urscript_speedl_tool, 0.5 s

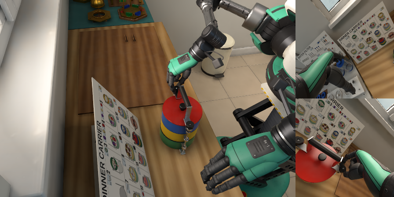R 122 617 617, 1 100 -1, -99 0 -17, 0, tips 1 36 124, 30 59 125, 6 44 71, -10 40 63, -22 41 57. L 195 487 232, 0 100 0, 98 0 18, 96, tips 15 12 123, 21 -106 124, 4 -106 125, -13 -107 122, -28 -104 102. Base. Camera 802, 2 74 67, 100 -2 0

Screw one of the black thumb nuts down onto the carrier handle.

speedl(in_tool([-0.001, -0.001, 0.001, 0.00, 0.00, 0.00]), a=5) # right
rq_move(255) # right
set_thumb([0.012, -0.008, -0.003]) # right
set_index([-0.010, 0.007, -0.003]) # right
set_middle([0.000, 0.000, 0.000]) # right
set_ring([0.000, 0.000, 0.000]) # right
set_little([0.000, 0.000, 0.000]) # right
speedl(in_tool([0.000, 0.000, 0.000, 0.00, 0.00, 0.00]), a=5) # left
rq_move(0) # left
set_thumb([0.000, 0.000, 0.000]) # left
set_index([0.000, 0.000, 0.000]) # left
set_middle([0.000, 0.000, 0.000]) # left
set_ring([0.000, 0.000, 0.000]) # left
set_little([0.000, 0.000, 0.000]) # left
set_base([0.000, 0.000, 0.000])
